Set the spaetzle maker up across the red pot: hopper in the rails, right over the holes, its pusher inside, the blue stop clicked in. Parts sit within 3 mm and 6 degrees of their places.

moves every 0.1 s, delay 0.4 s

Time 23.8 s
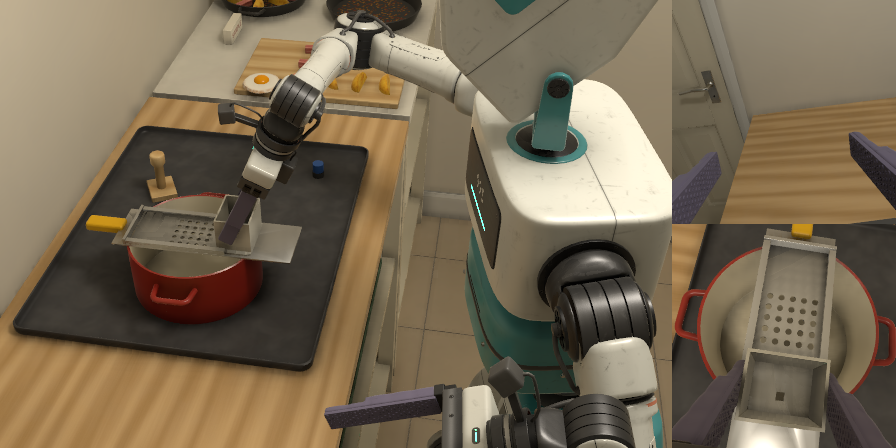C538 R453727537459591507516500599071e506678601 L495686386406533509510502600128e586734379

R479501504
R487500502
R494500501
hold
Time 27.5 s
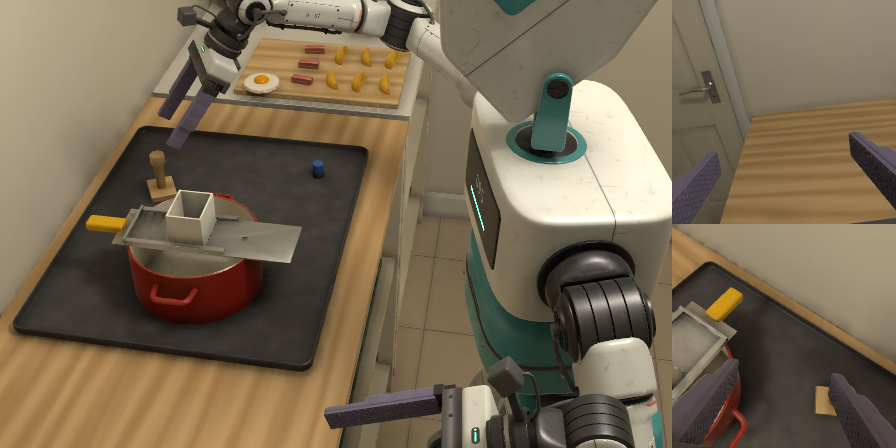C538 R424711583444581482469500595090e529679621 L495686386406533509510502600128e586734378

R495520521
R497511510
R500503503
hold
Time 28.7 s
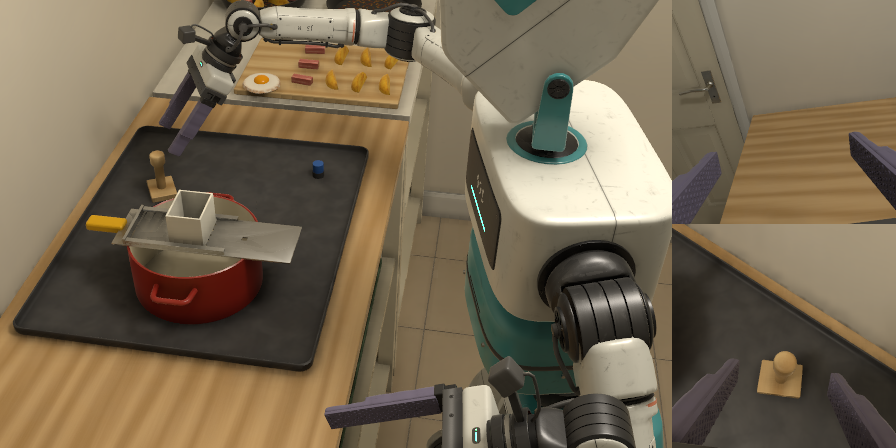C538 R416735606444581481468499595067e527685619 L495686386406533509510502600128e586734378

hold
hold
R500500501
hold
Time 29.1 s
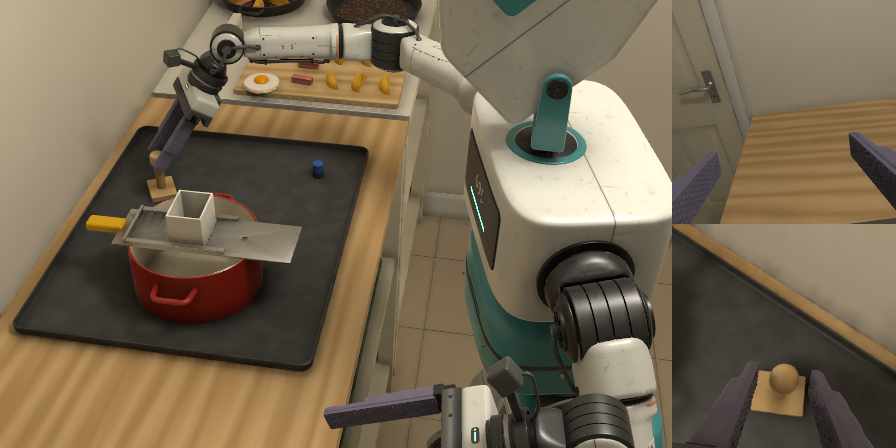C538 R410743604444581481467500594046e523688616 L495686386406533509510502600128e586734378

hold
R500500500500500500460
R500500500500500500460
R500500500500500500460
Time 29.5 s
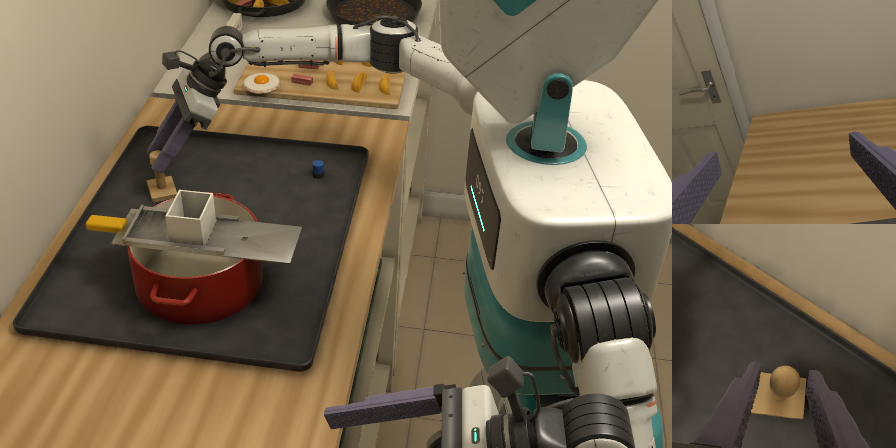C538 R410743604444581481467500595046e523688616 L495686386406533509510502600128e586734378

hold
R500500500500500500460
hold
R500499500
R500495500
R500487499
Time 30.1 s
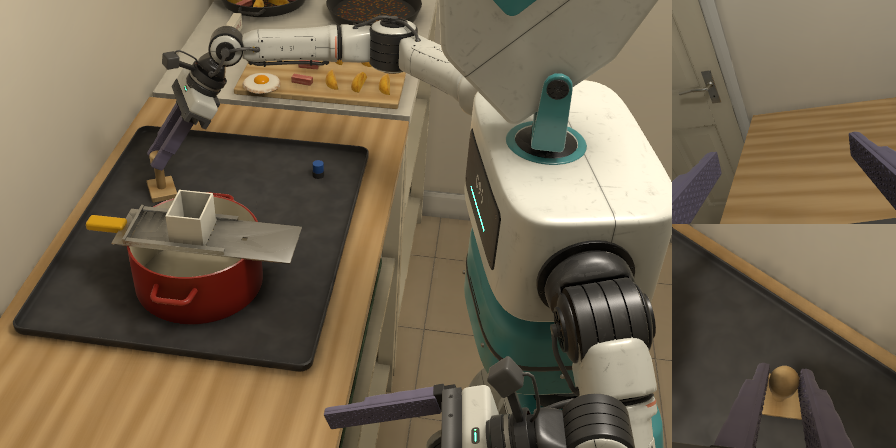C538 R410743604444581481467500595026e523688616 L495686386406533509510502600128e586734378

R501475497500503500500
R501465493500506500500
R503459486500508500500
R505457479500509500500
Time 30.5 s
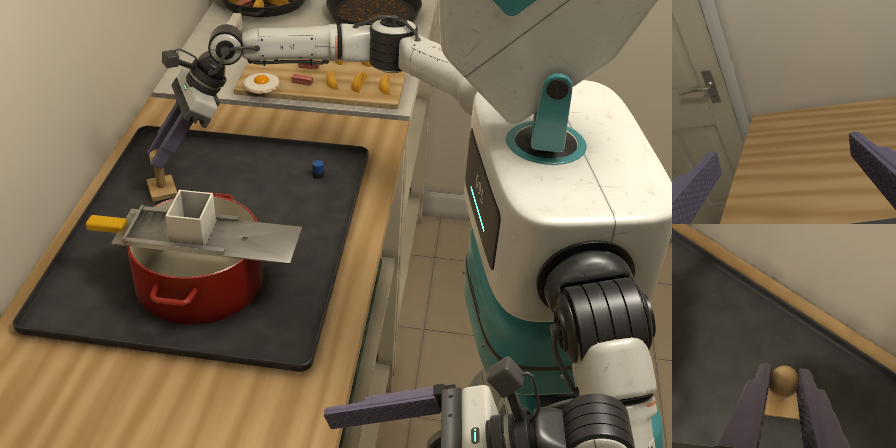C538 R410740604444581481467500595026e523687617 L495686386406533509510502600128e586734378

R506458474500509500500
R508461470500509500500
R509465466500509500500
R510467463499509500500
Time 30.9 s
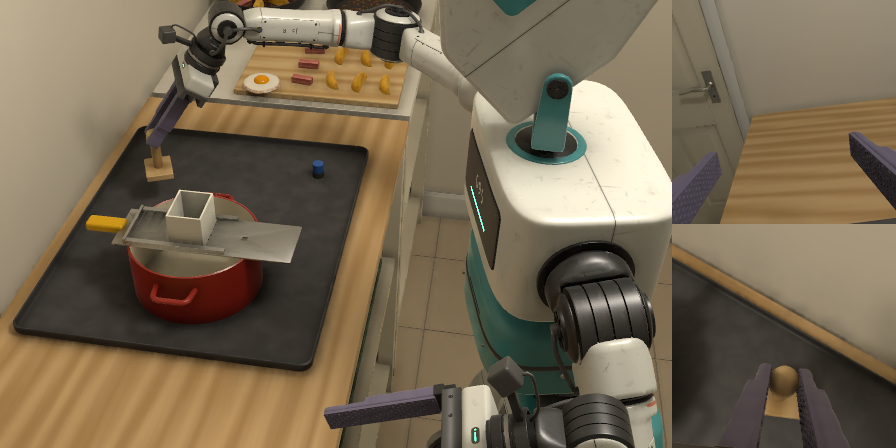C538 R412723598442581488478499598026e524681617 L495686386406533508510502600128e586734378

R512471461499509499500
R514474460500509499500e487486489
R515478459500510500500e486483487
R517482458500510500500e483487484
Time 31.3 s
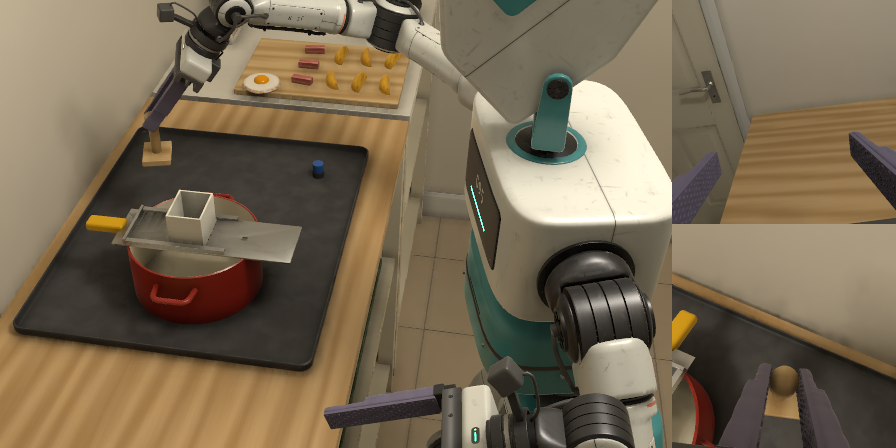C538 R416707583441581496492499600026e521676615 L495686386406533508510502600128e586734378

R519486456500509500500e482489482
R520491455499508499500
R521496455499506499500
R521502457500503500500
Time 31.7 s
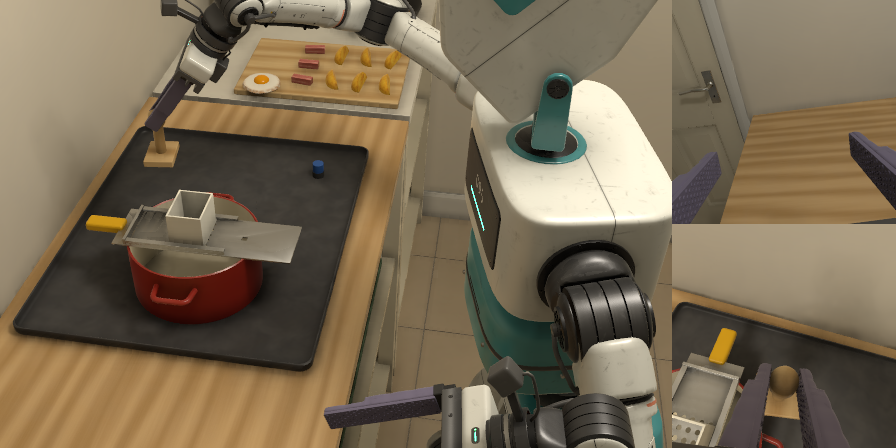C538 R423697565441581505507499600026e514670609 L495686386406533508510502600128e586734378

R519507465500501500500
R515510475
R508507487
hold
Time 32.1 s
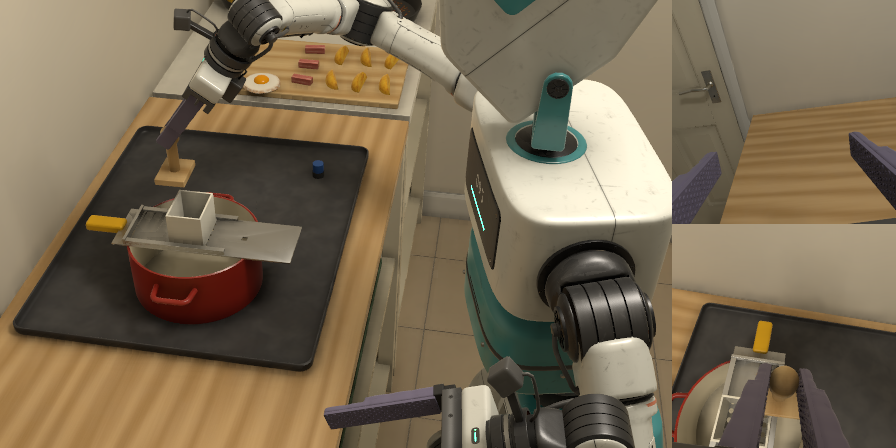C538 R433695546442581510516499599026e507666601 L495686386406533508510502600128e586734379

hold
hold
hold
R500504500
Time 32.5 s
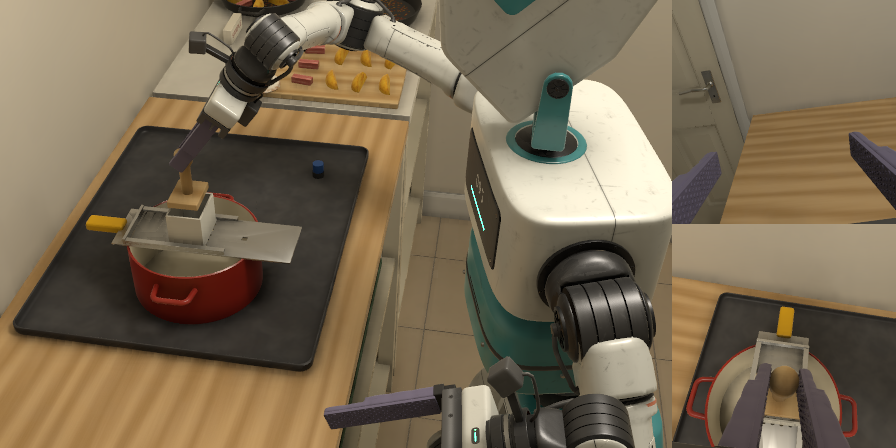C538 R437697539442581510516500599026e505667598 L495686386406533509510502600128e586734379

R500508500500501501500
R500510500
R500511500
R500517500
R500523500
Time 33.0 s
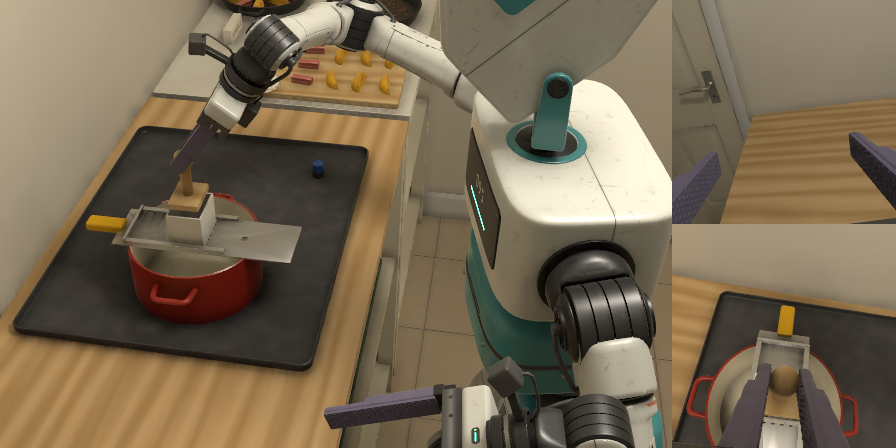C538 R437699539442581510517500599026e505667598 L495686386406533509510502600128e586734379

R500526501
R500526501
R500520500
R500512499e501502501
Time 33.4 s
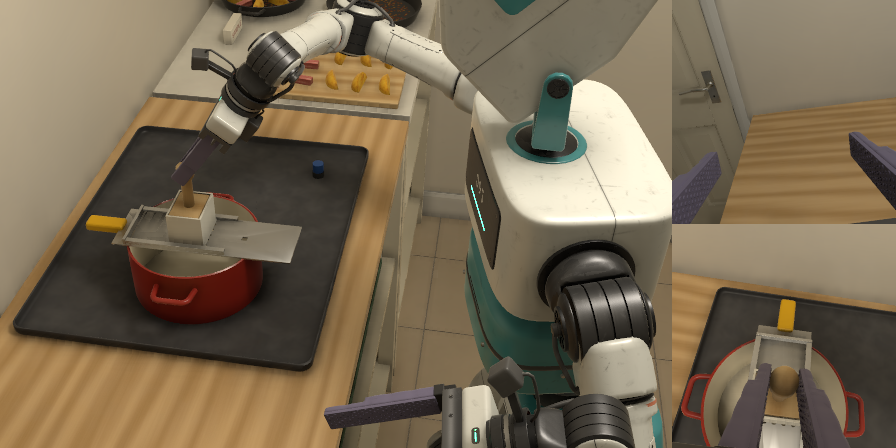C538 R437707539442580510517500599026e505671599 L495686386406533509510502600128e586734379

R500506500
R500501500
hold
hold
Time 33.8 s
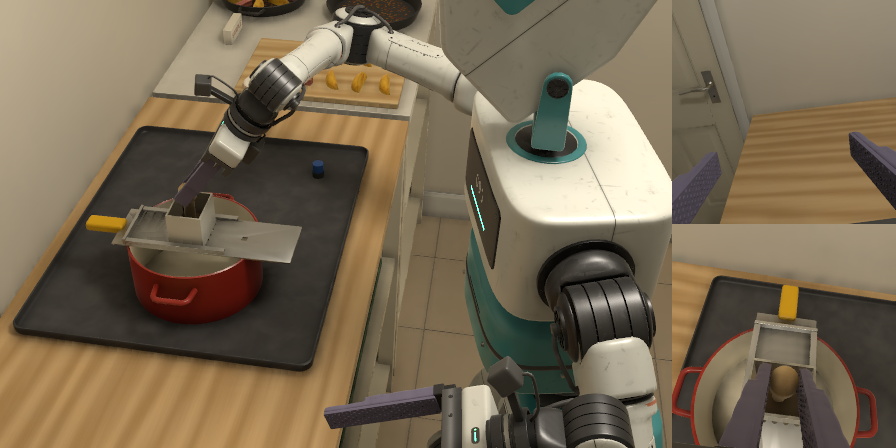C538 R437716539441580510517500599026e506675600 L495686386406533509510502600128e586734378

R500501500500500500520
hold
hold
R500500500
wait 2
